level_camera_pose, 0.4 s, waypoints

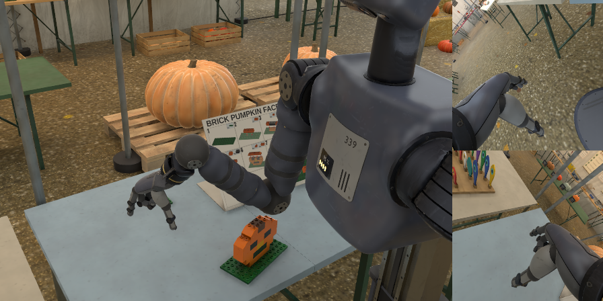R -165 651 860, -1 100 -1, -90 0 43, 71, tips 15 -12 123, 15 105 124, 6 44 74, -10 40 66, -21 39 60. L 218 811 430, 5 100 4, 93 -6 37, 96, tips 15 12 123, 21 -106 124, 4 -106 125, -13 -107 122, -28 -104 102. Base. Camera 1676, 1 48 88, 100 -2 0
R459663465499600499410500543071t500500500i500500500m500500500r500500500l500500500 L555703357505600504593494537096t500500500i500500500m500500500r500500500l500500500 B500500500

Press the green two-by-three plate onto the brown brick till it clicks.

R459666471499600499411500546060t500512502i500493502
